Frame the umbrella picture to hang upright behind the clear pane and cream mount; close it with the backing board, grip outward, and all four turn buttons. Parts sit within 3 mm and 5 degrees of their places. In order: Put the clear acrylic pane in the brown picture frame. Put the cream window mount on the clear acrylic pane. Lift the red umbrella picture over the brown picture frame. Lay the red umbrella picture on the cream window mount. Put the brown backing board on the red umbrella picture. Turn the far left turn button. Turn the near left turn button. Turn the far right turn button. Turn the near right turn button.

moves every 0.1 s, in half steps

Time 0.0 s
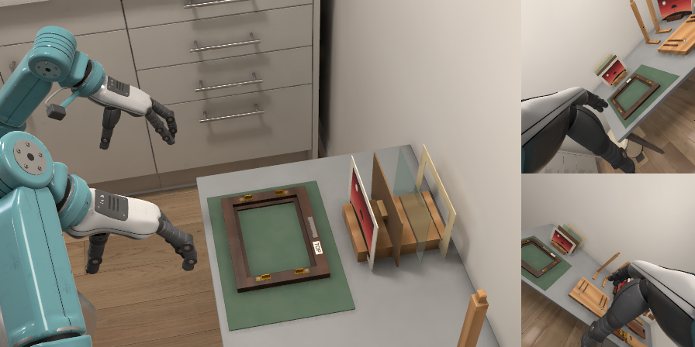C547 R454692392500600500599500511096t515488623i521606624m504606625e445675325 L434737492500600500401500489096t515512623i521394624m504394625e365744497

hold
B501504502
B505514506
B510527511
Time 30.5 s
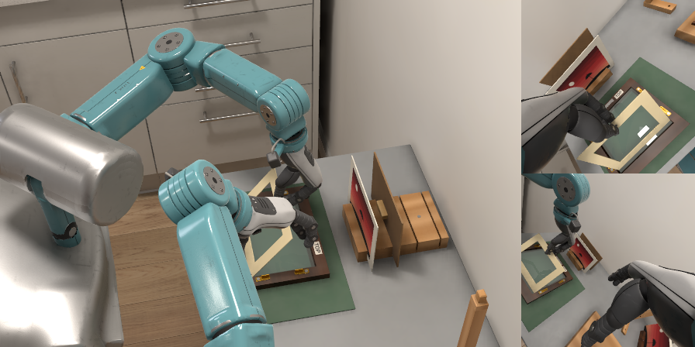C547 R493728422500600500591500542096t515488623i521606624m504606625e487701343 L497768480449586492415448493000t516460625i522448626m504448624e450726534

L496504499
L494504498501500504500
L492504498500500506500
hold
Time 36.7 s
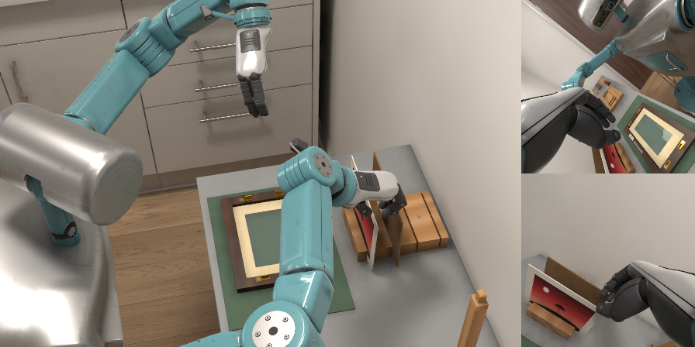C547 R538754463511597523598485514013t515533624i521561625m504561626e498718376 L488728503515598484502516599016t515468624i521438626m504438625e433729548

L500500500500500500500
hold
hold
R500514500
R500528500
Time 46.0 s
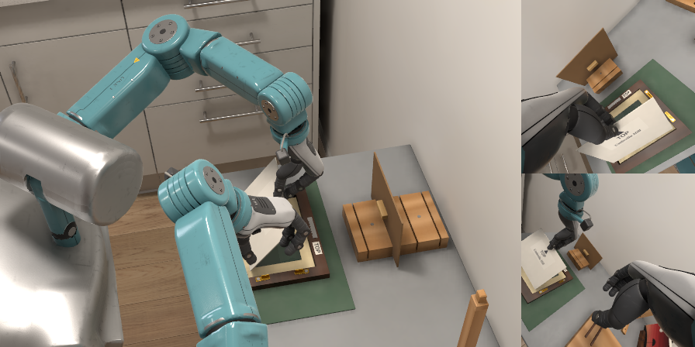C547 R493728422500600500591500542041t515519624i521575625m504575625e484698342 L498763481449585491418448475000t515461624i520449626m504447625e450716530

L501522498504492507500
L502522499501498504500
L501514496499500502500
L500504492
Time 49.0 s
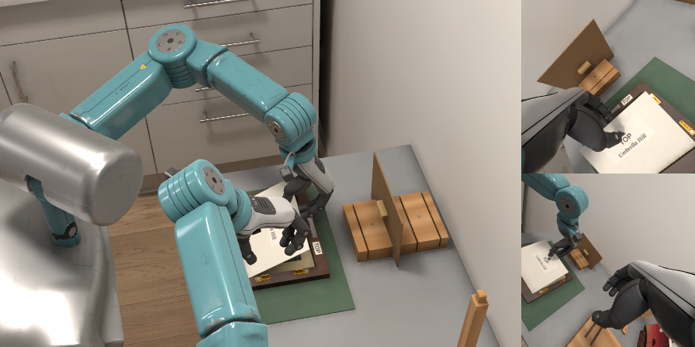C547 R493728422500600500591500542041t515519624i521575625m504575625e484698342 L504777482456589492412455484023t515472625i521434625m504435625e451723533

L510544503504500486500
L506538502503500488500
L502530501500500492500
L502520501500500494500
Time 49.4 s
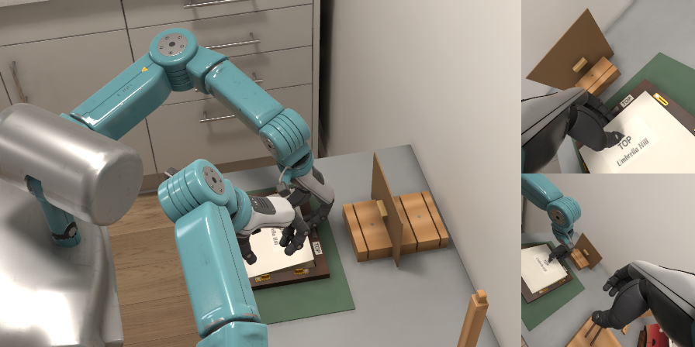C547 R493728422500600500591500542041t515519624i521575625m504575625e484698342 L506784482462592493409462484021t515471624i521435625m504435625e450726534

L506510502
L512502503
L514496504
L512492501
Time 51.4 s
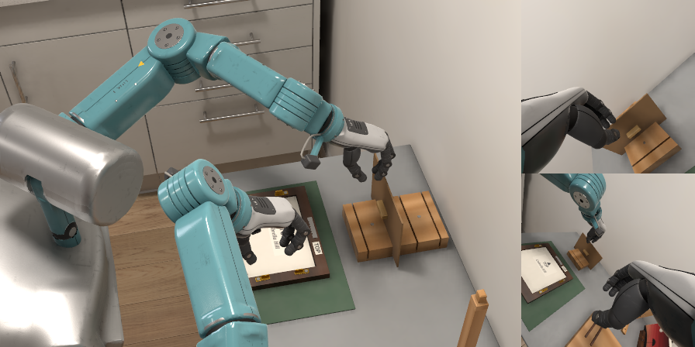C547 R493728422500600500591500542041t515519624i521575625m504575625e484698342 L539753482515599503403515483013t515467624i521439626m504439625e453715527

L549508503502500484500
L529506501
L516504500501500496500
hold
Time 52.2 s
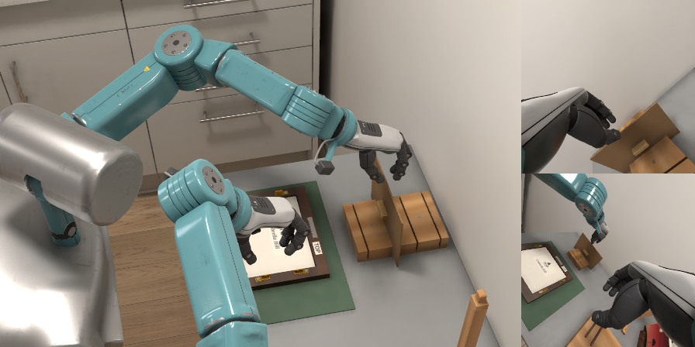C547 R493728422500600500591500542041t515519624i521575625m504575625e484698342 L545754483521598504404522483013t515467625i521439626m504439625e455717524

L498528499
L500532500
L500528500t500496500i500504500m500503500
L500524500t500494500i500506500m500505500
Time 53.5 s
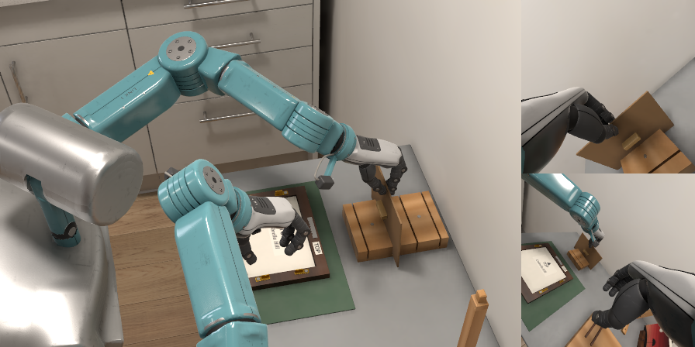C547 R493728422500600500591500542041t515519624i521575625m504575625e484698342 L545762483521598504404521483000t515459624i522447626m504446624e456722526

L496454499t502482493i498513494e493472496
L497432497e491468494
L490430499499500504500e492466492
L467448499495500517500
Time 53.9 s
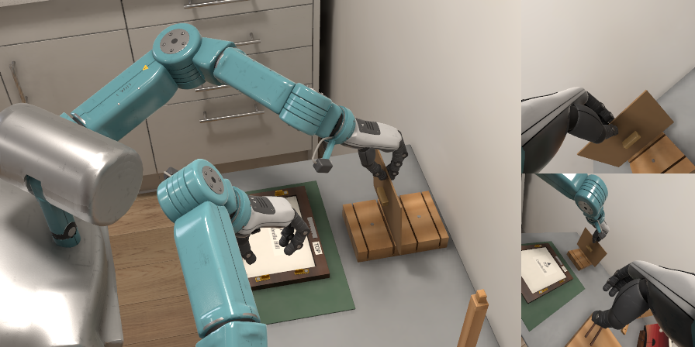C547 R493728422500600500591500542041t515519624i521575625m504575625e484698342 L544750482520598504404521483000t515459624i521447626m505446625e455715524

L442472499495500528500
L430488500495500534500
L426498499495500536500
L426506499493500535500
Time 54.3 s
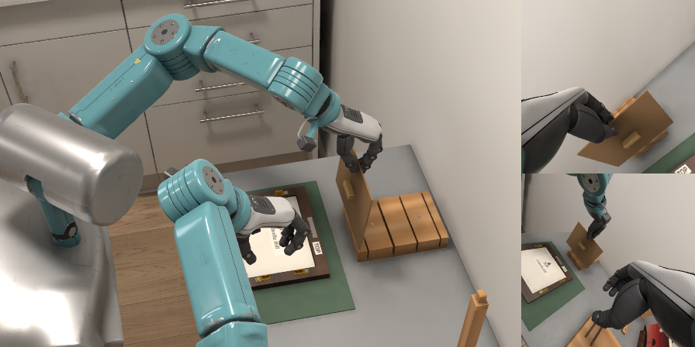C547 R493728422500600500591500542041t515519624i521575625m504575625e484698342 L529747482498600500402498483000t515459624i521447626m505446625e452712526

L425512501493500535500e486494513
L425520501495500536500e486496513
L424530498495500536500
L426540499495500536500
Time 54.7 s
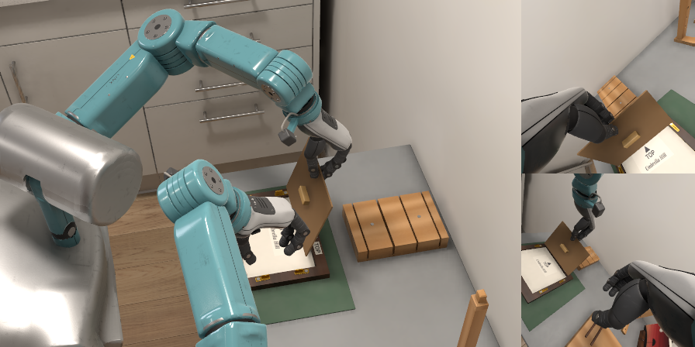C547 R493728422500600500591500542041t515519624i521575625m504575625e484698342 L512751482473596495405473483000t515459624i521447626m505446625e449712529

L430544498495500534500
L442536499495500528500
L461526500497500520500
L477514500499500512500
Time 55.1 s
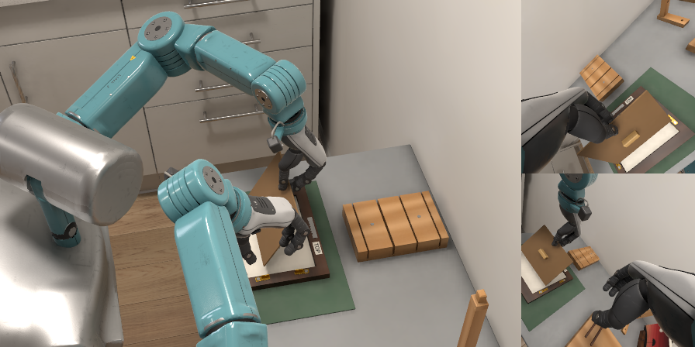C547 R493728422500600500591500542041t515519624i521575625m504575625e484698342 L499758481455589492412454485000t515459624i521447626m505446625e448715532

L488508499498500508500
L496504499
hold
L500500500
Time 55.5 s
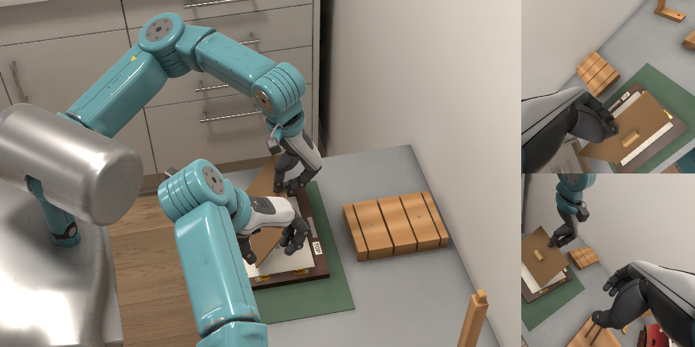C547 R493728422500600500591500542041t515519624i521575625m504575625e484698342 L498759481452587491414451485000t515459624i521447626m505446625e448716533

hold
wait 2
L501510498505500505500
L499520498508500510500
L499524496507500512500
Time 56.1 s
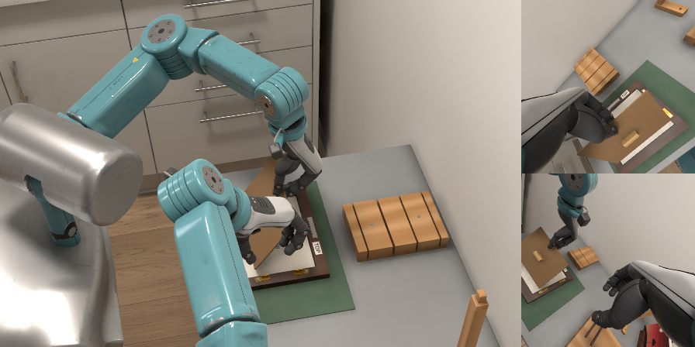C547 R493728422500600500591500542041t515519624i521575625m504575625e484698342 L497761481449586494416449484000t515459624i521447626m505446625e450717531

L499522498506500510500e512500487
L501522498504500507500
L501520498500500506500
L501514496
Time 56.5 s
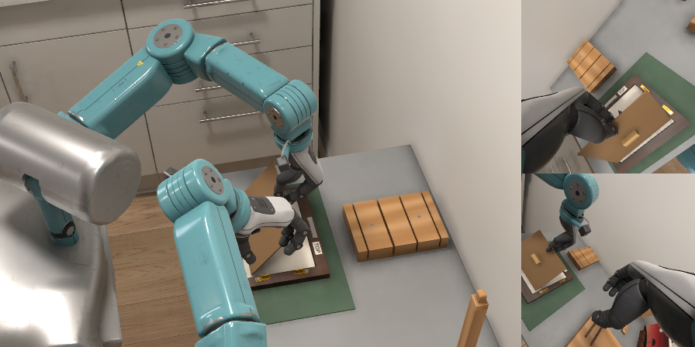C547 R493728422500600500591500542041t515519624i521575625m504575625e484698342 L497766481444583496419444482000t515459624i521447626m505446625e452718529

L502504494
L502500494
L501502498498500499500
L499504502496500499500
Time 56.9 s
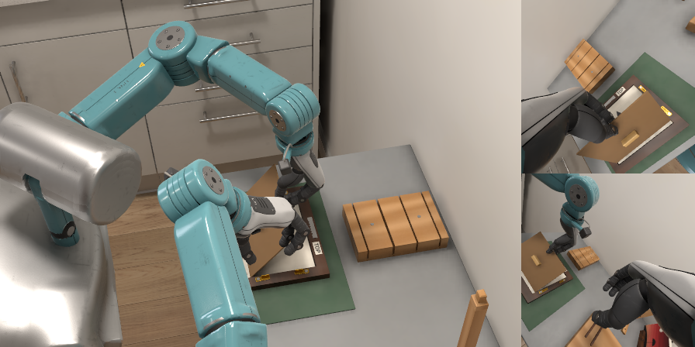C547 R493728422500600500591500542041t515519624i521575625m504575625e484698342 L497766480443582495419444483000t515459624i521447626m505446625e452718529

L498506506494500498500
L499506504
L499506502498500501500
L498502501499500504500
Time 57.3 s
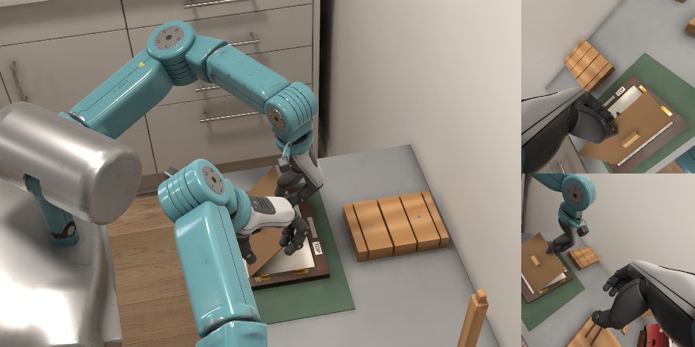C547 R493728422500600500591500542041t515519624i521575625m504575625e484698342 L497768480444582493419443484000t515459624i521447626m505446625e451719530

L496502501
L496500499501500502500
L496500499501500504500
hold
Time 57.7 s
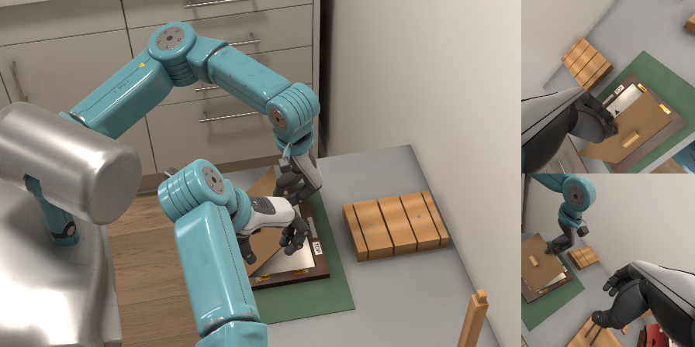C547 R493728422500600500591500542041t515519624i521575625m504575625e484698342 L496768480441581493421441484000t515459624i521447626m505446625e452720530

hold
L498502499t502487495i499510496m500503499
L498500499501500498500t501495499i500503499m500501500
L498500499501500496500t500501500i500499500m500499500
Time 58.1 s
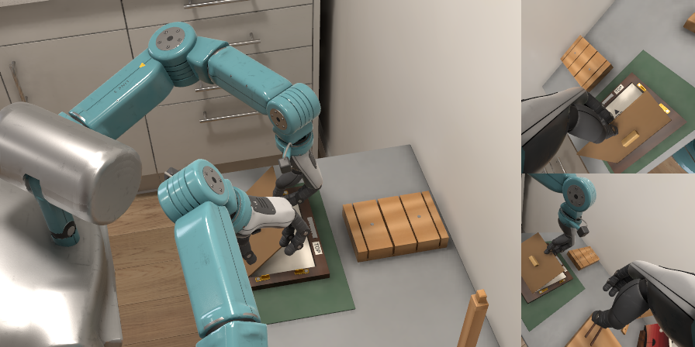C547 R493728422500600500591500542041t515519624i521575625m504575625e484698342 L496768480441581493421441484000t515459624i521446626m505445625e452720530

L500500500t500501500i500499500m500499500
L506500502499500498500t500502500i500498500m500498500
L513500506494500498500t500502500i500498500m500498500
L519502507495498495500t500506500i500493500m500494500
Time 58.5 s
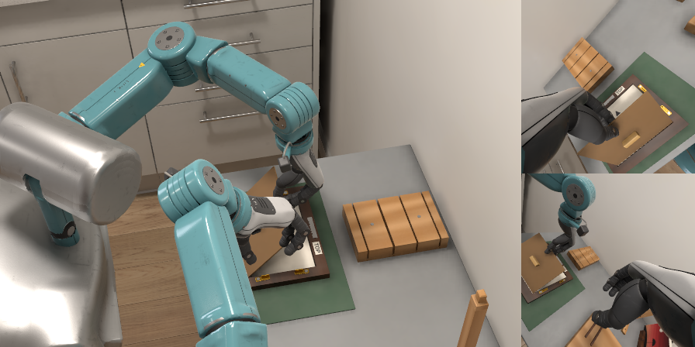C547 R493728422500600500591500542041t515519624i521575625m504575625e484698342 L497768481443582492420443485003t515462624i521444626m504443625e452720531

L519508505497498489500t500509500i500491500m500492500
L520524503500500485500
L522538504502500484500
L520548503502500484500
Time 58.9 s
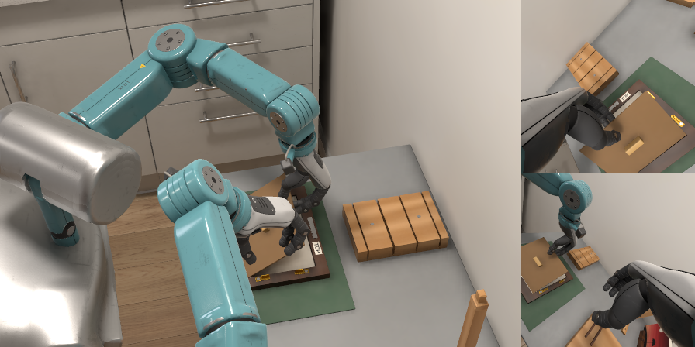C547 R493728422500600500591500542041t515519624i521575625m504575625e484698342 L502773482451587491415450485020t515470624i521435626m504435625e451722532

L516548502502500484500e495514511
L510546503504500486500
L506538502504500486500
L502528501501500490500
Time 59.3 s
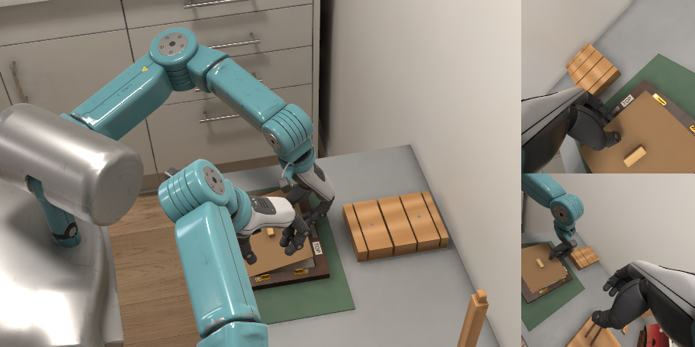C547 R493728422500600500591500542041t515519624i521575625m504575625e484698342 L505782482460592493410460484021t515471624i521435626m504435625e450726534

L502520501500500494500
L506512502m499500500
L510504501501500498500
L512496501
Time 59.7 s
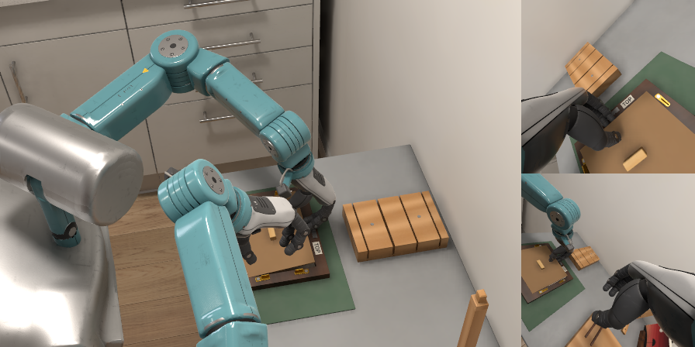C547 R493728422500600500591500542041t515519624i521575625m504575625e484698342 L507785482463593493409462484021t515471624i521435626m504435625e450727534

L512492503
L508494502m501500500
hold
hold
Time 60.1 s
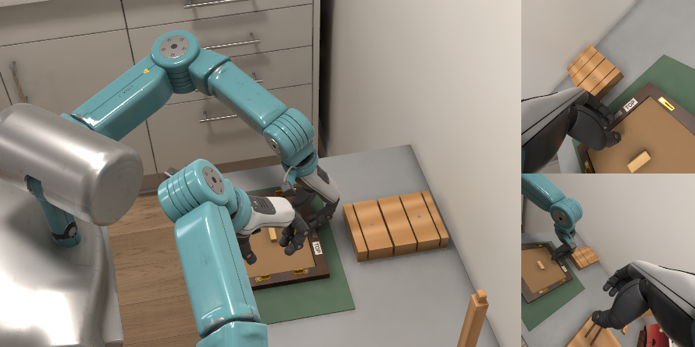C547 R493728422500600500591500542041t515519624i521575625m504575625e484698342 L508784483463593493409463484021t515471624i521435626m504435625e451727534

hold
R503524513502504501500 L495486505501500498500t500506500i500495499m500495500
R505552528504510501500 L488470513500498494500t500511500i500490499m500490500
R506574541504514501500 L479460525499496489500
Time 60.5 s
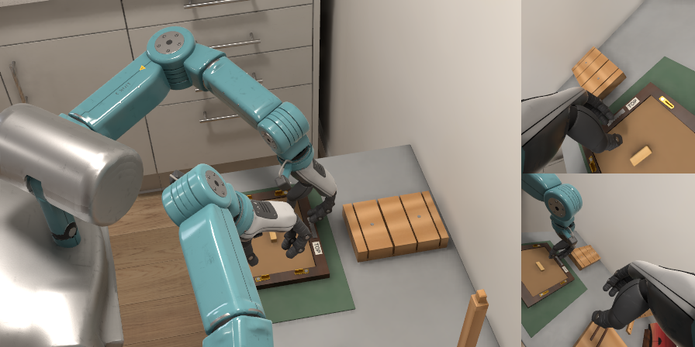C547 R493735426499600501592500538041t515519624i521575625m504575625e486700344 L507780484466594493408466483035t515478624i521428625m504428625e449726535

R508586548504516501500 L469458537500496485500
R507592550506516502500 L460474547499496481500e430492552
R507592550506516502500 L455496554499496479500
R507592550506518502500e523524562 L452508557498494477500
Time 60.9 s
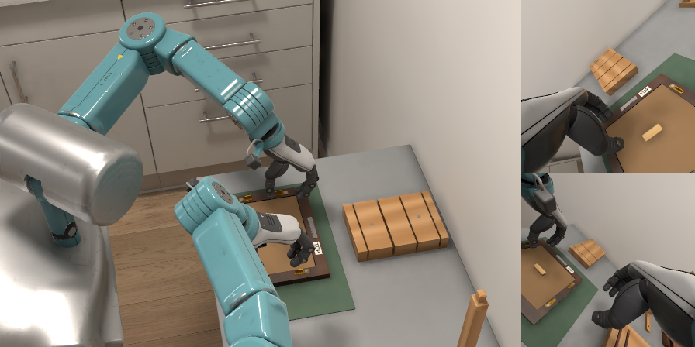C547 R495754437498600505596500527041t515518624i521575625m504575625e492704355 L498776495481598492404480480042t515481624i521425625m504425625e435725546

R509594550506518502500e520526563 L452510557498494477500
R509592550506516502500 L450510555498494477500
R508588548506516502500 L454512550499496479500
R506570539504514501500 L467510537500496485500
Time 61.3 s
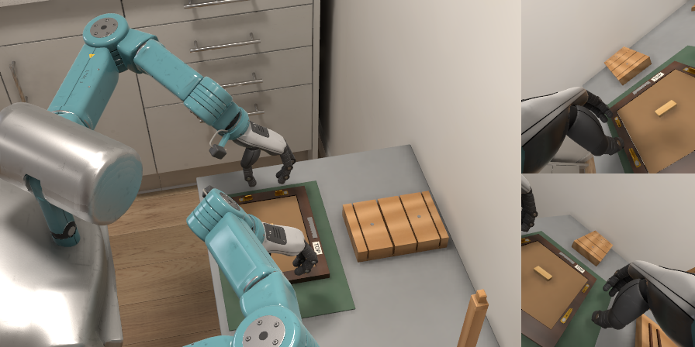C547 R497774447498600509599501514041t515518624i521575625m504575625e496712369 L489779506498599490403496477042t515482624i521425625m504425625e415731555

R503552528504510499500 L479506523500498492500
R504530516 L488502513499498496500
R502514507502502501500 L494502509499500496500
R501504502 L497500503501500498500
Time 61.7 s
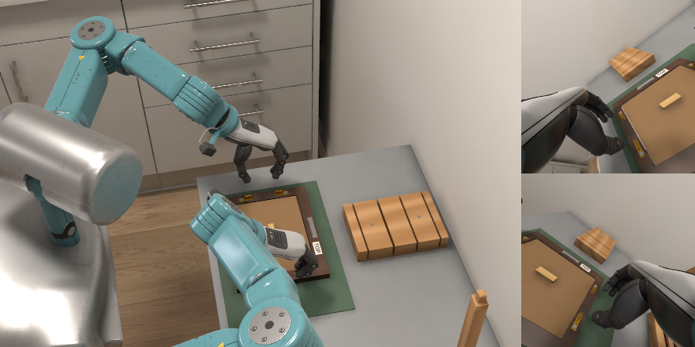C547 R497779450498599510599501511041t515518624i521575625m504575625e497716375 L487779509502599490403500476042t515482624i521425625m504425625e407734557

hold
L500500500
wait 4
R501500498
hold
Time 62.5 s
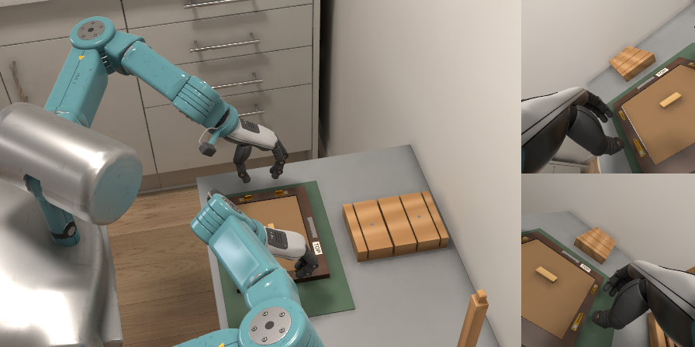C547 R497779450498599511599501511041t515518624i521575625m504575625e497716375 L487779509502599490403499476042t515482624i521425625m504425625e407734557

hold
hold
R499518502 L501520498
R499536502 L501538496
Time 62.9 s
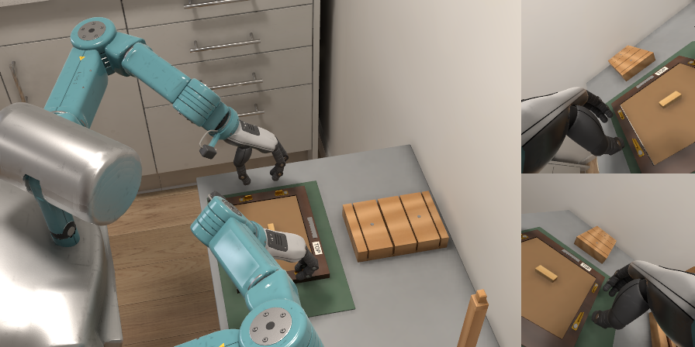C547 R497782450498599511599501511041t515518624i521575625m504575625e498717375 L487782508502599490403499476042t515482624i521425625m504425625e407734557

R499538504 L502538494
R498526506 L502524494
R497512512 L501512488
R498504516 L502504484
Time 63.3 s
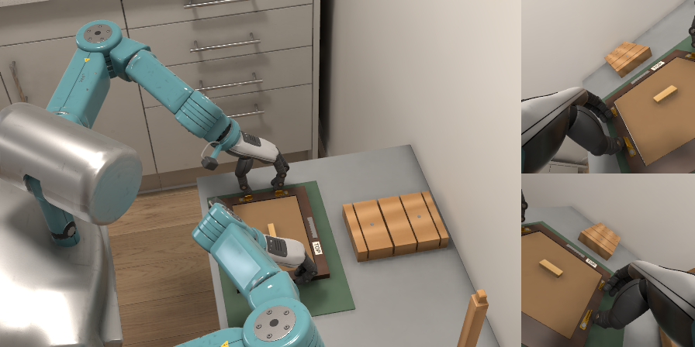C547 R497786452498599511599501511041t515518624i521575625m504575625e498720378 L487786506502599490403499476042t515482624i521425625m504425625e409736557

R498502516 L505502483
R498500516t500498500i500503500m500503500 L504500485t501502500i500498500m500498500
R498500516t500497500 L502500484t501503500
R498500516t500497500i500504500 L502500484t501504500i501496501m500498500
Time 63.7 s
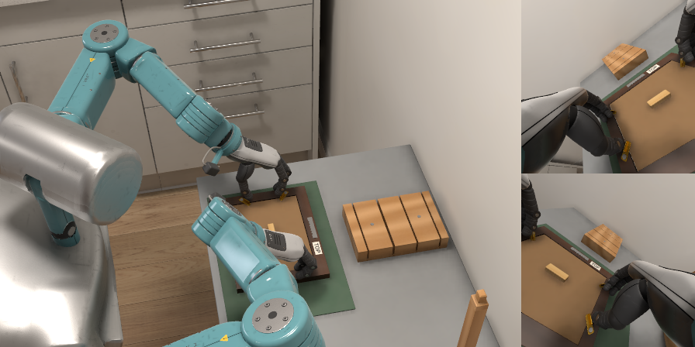C547 R497786455498599510599501511044t514517624i521577625m504577625e498720381 L488787503502599490403499476044t514483624i521424625m504423625e413736556

R496500514t501494500i500506500m500504500 L502500486t501506500i501494501m500496500
R497500512m500502500 L503500490t501505500m500498500
R498500508t501491500i500508500m500505500 L502500492t501509500i500492500m500494500
R498500506t501494500i500505500m500502500 L502498494t501506500i500495500m500498500
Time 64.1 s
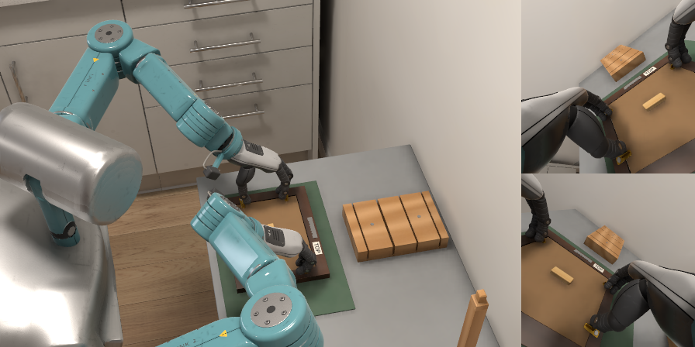C547 R496786458498599511599501511056t515511624i521583625m504581625e497721383 L489787501502599490403499476056t515489624i521417626m504419625e415735556

R499500504t501491500i500508500m500505501 L501498496t501509500i500492499m500495500
R499500504t501492500i500507500 L501500496t501508500
Rt501491500 Lt500508500i500493499m500497500
Ri501507500 Lt500508499
Rt501490500 L498502499t501509499i501492499
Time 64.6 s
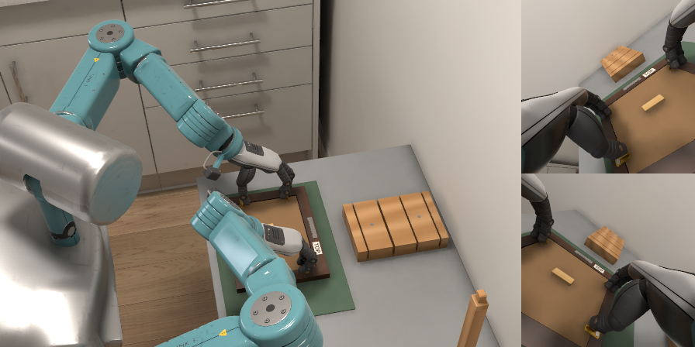C547 R496786458498599511599501511059t515510625i521584625m504585626e497721384 L489786501502599490403499476059t515490624i521416625m504415625e416735555

Rt501490499
Rt501497500i501501500m500497500 Lt500503500i501499500m500503500
R500500500t500502500i500499500m500499500 L500500500t500498501i500503501m500502500
R500494500t500507500i500496500m500498499 L499494502t500490500i500508500m500504499
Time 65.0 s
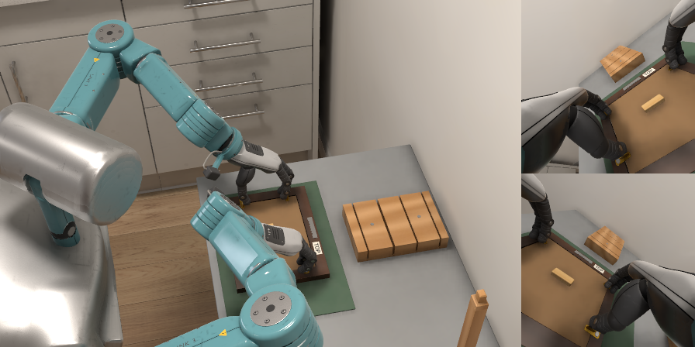C547 R496786458498599511599501511057t515511625i521584626m504583626e497721384 L489786501502599490403499476057t515489624i521417625m504417625e415735555

R501474498t501511499i500493500m500497499 L499474504t501483498i499513499m500506499
R502454492 L500454508t501483498i500512499e492480500
R507438481496500499500t500501500i500499500m501500500 L502438517502500501500t500495499i500502500m500501500e485472502
R514430473494500498500t499490501i500508500m500506500 L502430530504500501500t499513502i500489501m500492501
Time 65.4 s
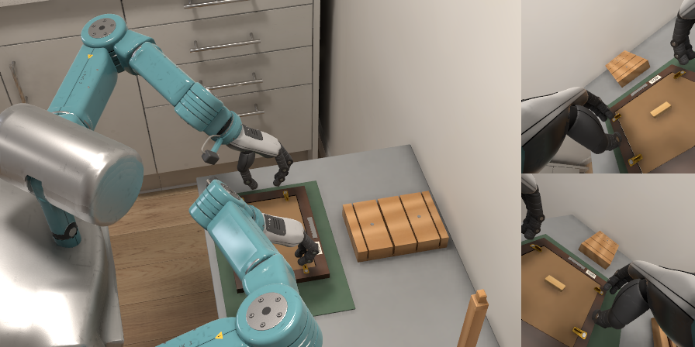C547 R497776455498600509599501511046t516519624i521578626m504581625e496716381 L489776503502600491403499476035t516474623i521427625m504421624e414732556

R518422463494500498500t499484501i500512500m500509501 L503422542506500502500t499523502i500482501m500488501
R521418454492500500500t500486500i500511500m500508500 L505418551508500502500t499520501i500485501m500490501
R524416450490500499500 L506416553510500503500i500492500
R524418450490500497500 L505418553510500503500m500498500
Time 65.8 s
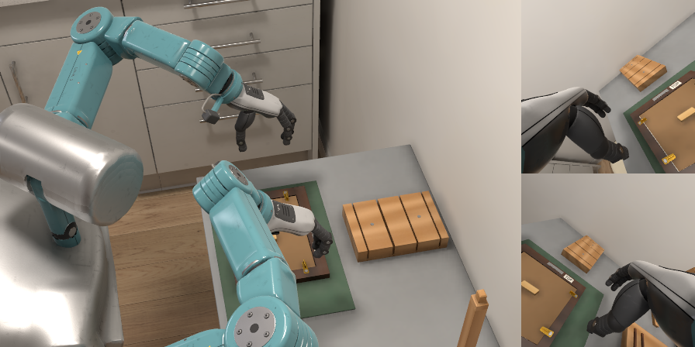C547 R502758446499600504599500511071t515504625i521591626m504590625e494708371 L490758514500600496403499476071t515496625i521410626m504410626e410727556

R519432460492500498500 L503432544508500500500
R514450471494502500500e486474476 L502450532506500500500
R508472484 L503472519
R503490495498500499500
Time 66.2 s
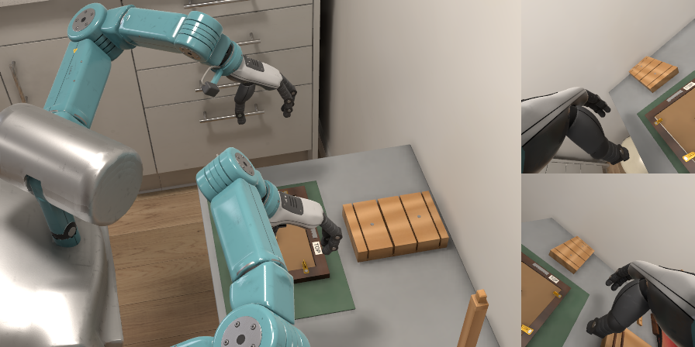C547 R504749440500600500599500510072t515503624i521591626m504591625e492702365 L490749520500600500403500476072t515497624i521410626m504409626e410725555

hold
hold
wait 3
L501500498
hold
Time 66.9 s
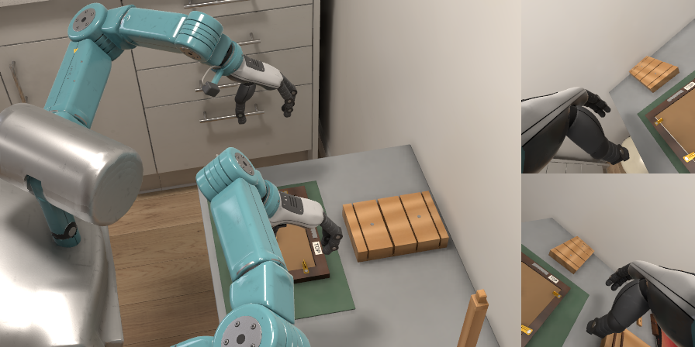C547 R504749440500600500599500511072t515503624i521591626m504591625e491702365 L490749520500600500403500476072t515497624i521410626m504409626e410725555

hold
hold
hold
hold
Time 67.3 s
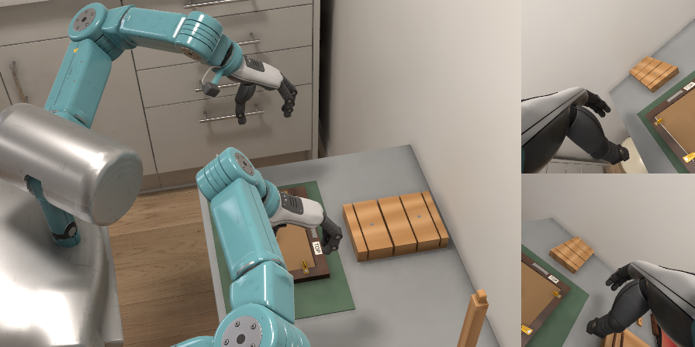C547 R504749440500600500599500511072t515503624i521591626m504591625e491702365 L490749520500600500403500476072t515497624i521410626m504409626e410725555

hold
hold
hold
